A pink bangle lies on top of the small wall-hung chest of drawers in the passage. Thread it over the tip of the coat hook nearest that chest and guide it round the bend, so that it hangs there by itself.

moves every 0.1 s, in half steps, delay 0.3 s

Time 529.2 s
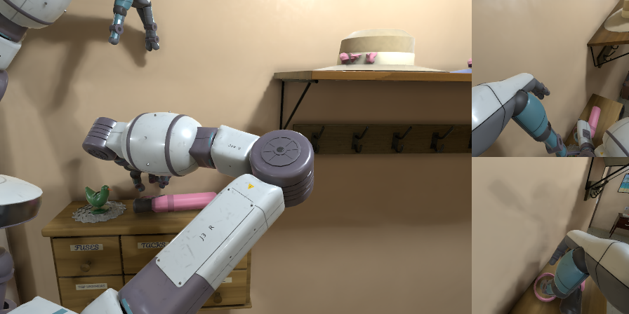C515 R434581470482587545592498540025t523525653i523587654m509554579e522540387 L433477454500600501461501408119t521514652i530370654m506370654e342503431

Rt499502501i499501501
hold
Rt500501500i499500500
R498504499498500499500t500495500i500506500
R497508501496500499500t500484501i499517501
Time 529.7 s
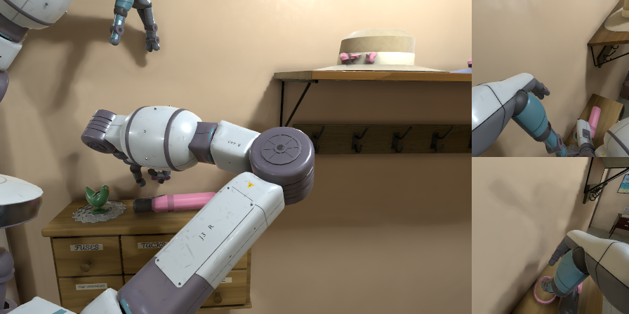C515 R434578470482587545592498540021t522529653i523585655m509554592e521539386 L433477454500600500461501408119t521514652i530370654m506370654e342503431

R497510503494500498500t500477500i499524500
R496512505492500497500t500479500i499521500
R494512504492502497500
R493512502492502497500i500505499
R494514500492500497500e488490504
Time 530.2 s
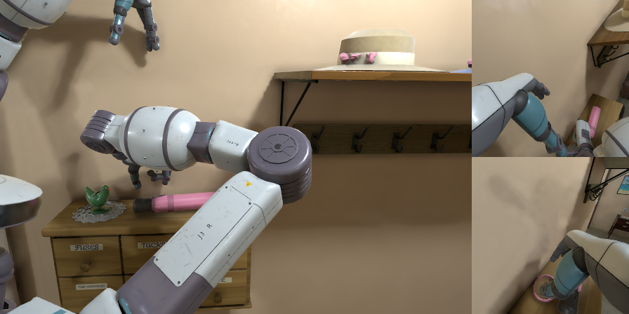C515 R433579470483589542592498540045t521513654i522603656m509555593e520539387 L433477454500600501461501408119t521514652i530370654m506370654e342503431

R496514500492500497500e483482500
R493512502492500497500e482478498
R493512502492500497500e479478499
R495512502493500495500e483488505
R495510502492500497500e486494510
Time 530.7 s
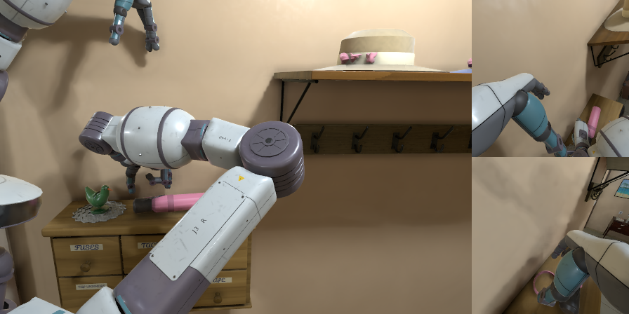C515 R432583470486592536592499539058t521504654i521611654m509555593e517537389 L433477454500600501461501408119t521514652i530370654m506370654e342503431

R495514502492502497500
R495514502492502497500
R495516502492500497500
R495512502492500497500
R497514503494500498500
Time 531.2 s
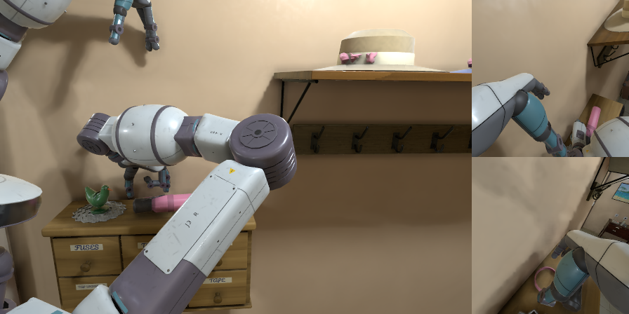C515 R431586471489595530592499539058t521504654i521611654m509555593e513533390 L433477454500600501461501408119t521514652i530370654m506370654e342503431

R497516501496500499500
R498516499
R498516499
R500516500
R500514500
